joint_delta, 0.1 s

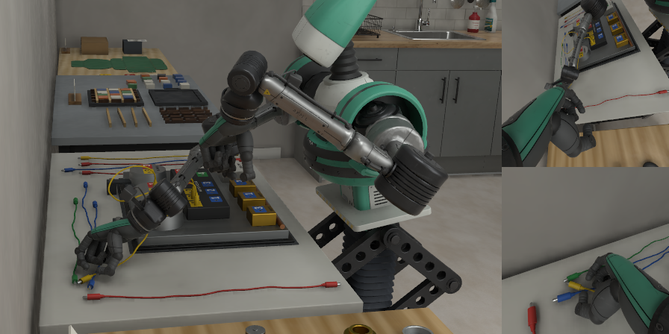R joints 82 -17 -90 44 26 -72 132, 653 168 10, 39 37 -85, 69 -73 0, 12, tips 17 28 107, 18 65 107, 7 44 74, -10 40 66, -22 39 59. L joints 74 80 -32 101 114 -107 -41, 401 372 262, -14 17 -98, -32 93 20, 11, tips 17 -28 107, 17 -66 108, 6 -43 74, -10 -40 66, -21 -39 59. Torso joints 196. Base. Camera 705 1623 680, -24 -93 -29, -97 24 4

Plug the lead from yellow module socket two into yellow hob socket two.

R495478500461497505504501t500500499i499500500m500500500r500500500l500500500 L500500500500500500500501t500500500i500501500m500500500r500500499l500500500 B500500500
